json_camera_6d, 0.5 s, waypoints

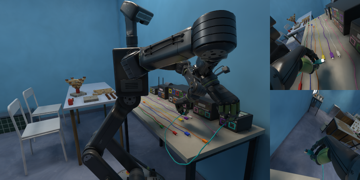R 371 109 559, 23 95 22, 21 17 -96, 7, tips 16 31 125, 25 56 126, 2 50 125, -10 42 56, -22 42 51. L 306 142 889, 16 91 39, 60 23 -77, 9, tips 15 -36 124, 24 -61 126, 6 -59 125, -10 -43 56, -22 -42 51. Base. Camera 444, -5 -97 -24
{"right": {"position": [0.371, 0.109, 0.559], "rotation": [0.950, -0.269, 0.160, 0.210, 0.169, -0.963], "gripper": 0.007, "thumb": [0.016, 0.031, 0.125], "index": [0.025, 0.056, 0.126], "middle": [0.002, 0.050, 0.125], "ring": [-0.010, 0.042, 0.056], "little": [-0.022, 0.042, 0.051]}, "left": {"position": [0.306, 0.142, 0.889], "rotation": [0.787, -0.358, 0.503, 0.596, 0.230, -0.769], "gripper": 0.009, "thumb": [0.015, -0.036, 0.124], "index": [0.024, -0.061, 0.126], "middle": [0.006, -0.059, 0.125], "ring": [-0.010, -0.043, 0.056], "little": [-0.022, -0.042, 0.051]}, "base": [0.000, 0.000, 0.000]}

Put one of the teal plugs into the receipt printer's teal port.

{"right": {"position": [0.370, 0.106, 0.564], "rotation": [0.949, -0.269, 0.162, 0.210, 0.160, -0.965], "gripper": 0.000, "thumb": [0.018, 0.058, 0.114], "index": [0.021, 0.042, 0.120], "middle": [0.005, 0.039, 0.118], "ring": [-0.011, 0.042, 0.056], "little": [-0.021, 0.041, 0.051]}, "left": {"position": [0.305, 0.141, 0.894], "rotation": [0.787, -0.355, 0.505, 0.596, 0.224, -0.771], "gripper": 0.000, "thumb": [0.018, -0.060, 0.114], "index": [0.022, -0.047, 0.121], "middle": [0.005, -0.048, 0.120], "ring": [-0.010, -0.043, 0.055], "little": [-0.021, -0.041, 0.051]}, "base": [0.006, -0.015, -0.035]}
